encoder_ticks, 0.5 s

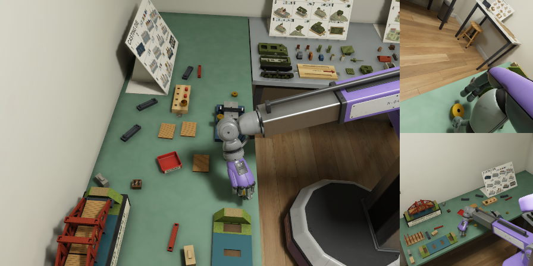R joints -11 76 208 35 -90 -113, 637 220 35, 0 0 -100, -50 86 0, 36, tips 15 22 122, 24 73 123, 7 73 123, -8 31 78, -18 32 70. Torso joints 702. Base. Camera 758 807 975, 3 -66 -75, -100 -7 2
1921,2913,208,2445,1027,757,36,15,22,122,24,73,123,7,73,123,-8,31,78,-18,32,70,702,0,0,2048

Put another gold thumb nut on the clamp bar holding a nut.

1922,2898,213,2445,1038,748,36,15,22,122,24,73,123,7,74,122,-8,31,78,-17,32,70,702,0,0,2048
